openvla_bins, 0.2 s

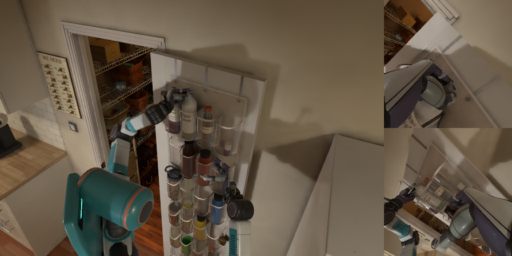R 72 163 1054, -82 -33 47, 57 -45 69, 93, tips 15 -10 122, 22 104 119, 4 105 123, -13 105 120, -29 101 99. L -14 -163 1197, 92 -21 32, 38 52 -76, 19, tips 16 -30 122, 24 -64 123, 7 -65 123, -8 -29 64, -17 -31 56. Camera 2395, 2 -83 -55

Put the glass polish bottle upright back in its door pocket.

128 128 128 128 128 128 255 128 128 128 128 128 128 128 128 128 128 128 128 128 128 128 128 128 128 128 128 128 11 128 130 129 128 127 128 128 127 129 128 128 128 128 128 128
